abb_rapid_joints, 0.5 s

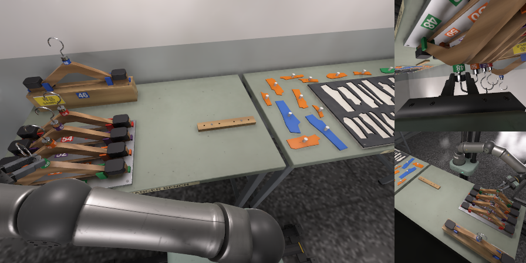R joints -77 61 6 47 -63 107 -57, 333 568 162, 73 -55 -39, 62 78 6, 24. Torso joints 422. Base. Camera 7 138 626, 61 -10 -79, -16 -99 0
MoveAbsJ [-77.0,60.7,6.1,47.4,-63.3,107.4,-57.1], vmax, fine, tool0;
g_MoveTo 23.7;
Set_torso [421.8];
Set_base [0.0,0.0,0.0];

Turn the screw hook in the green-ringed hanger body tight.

MoveAbsJ [-77.0,60.5,6.2,47.8,-63.2,107.4,-56.9], vmax, fine, tool0;
g_MoveTo 39.7;
